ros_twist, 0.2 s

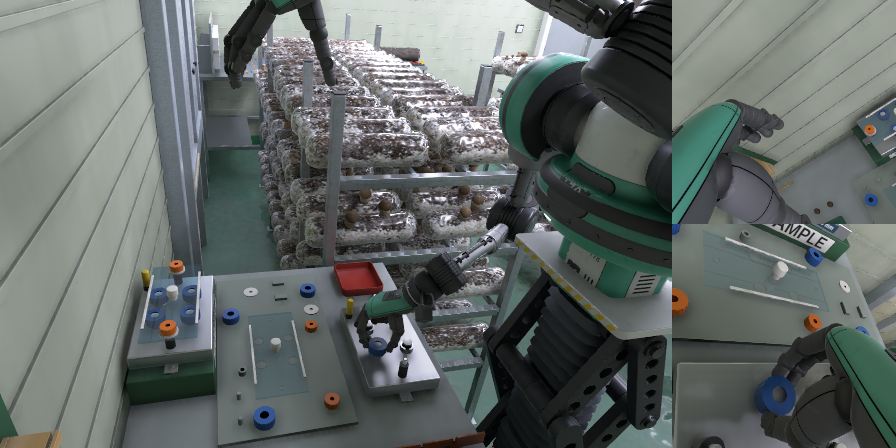R 325 -126 57, 0 2 -100, 84 -54 -1, 31, tips 15 23 124, 23 69 125, 6 68 125, -10 43 56, -22 42 51. L 532 -50 605, 0 0 -100, -100 0 0, 96, tips 15 12 123, 21 -106 124, 4 -106 125, -13 -107 122, -28 -104 102. Base. Camera 603 526 720, -22 -85 -48, -97 22 6

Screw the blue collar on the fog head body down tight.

right_twist: {linear: {x: -0.002, y: 0.003, z: -0.001}, angular: {x: 0.01, y: 0.01, z: -0.77}}
right_gripper: {position: 0.016}
right_thumb: {thumb_x: 0.000, thumb_y: 0.000, thumb_z: 0.000}
right_index: {index_x: 0.000, index_y: 0.000, index_z: 0.000}
right_middle: {middle_x: 0.000, middle_y: 0.000, middle_z: 0.000}
right_ring: {ring_x: 0.000, ring_y: 0.000, ring_z: 0.000}
right_little: {little_x: 0.000, little_y: 0.000, little_z: 0.000}
left_twist: {linear: {x: 0.000, y: 0.000, z: 0.000}, angular: {x: 0.00, y: 0.00, z: 0.00}}
left_gripper: {position: 0.096}
left_thumb: {thumb_x: 0.000, thumb_y: 0.000, thumb_z: 0.000}
left_index: {index_x: 0.000, index_y: 0.000, index_z: 0.000}
left_middle: {middle_x: 0.000, middle_y: 0.000, middle_z: 0.000}
left_ring: {ring_x: 0.000, ring_y: 0.000, ring_z: 0.000}
left_little: {little_x: 0.000, little_y: 0.000, little_z: 0.000}
cmd_vel: {linear: {x: 0.000, y: 0.000}, angular: {z: 0.00}}
